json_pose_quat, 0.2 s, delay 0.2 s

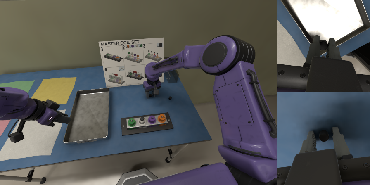R 569 -191 14, 0 0 -100, 11 -99 0, 37. L 415 246 154, 22 -22 -95, -71 -71 0, 18. Base. Head -12 50. Camera 125 -16 602, 63 -13 -77, -21 -98 0
{"right": {"position": [0.569, -0.191, 0.014], "rotation": [0.002, -0.998, -0.057, -0.001], "gripper": 0.037}, "left": {"position": [0.415, 0.246, 0.154], "rotation": [0.061, 0.913, -0.377, 0.146], "gripper": 0.018}, "base": [0.000, 0.000, 0.000], "head": [-0.211, 0.874]}

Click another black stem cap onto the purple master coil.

{"right": {"gripper": 0.000}, "left": {"gripper": 0.000}}
